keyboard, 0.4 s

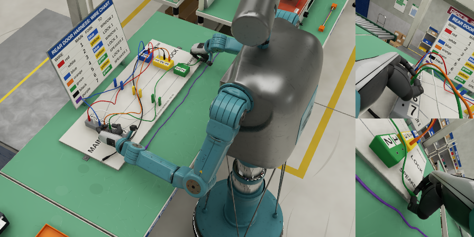R 98 1431 1572, 11 96 26, -83 -5 56, 0, tips 17 36 106, 19 55 108, 7 45 63. L -288 1376 1121, -6 34 94, 100 1 6, 6, tips 19 -31 106, 18 -60 108, 7 -45 63. Base. Camera 1443, -1 77 64, 100 1 0

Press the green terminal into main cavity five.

L> r1 x1 thumb -1 -1 0 index 1 -1 0 middle 0 1 9
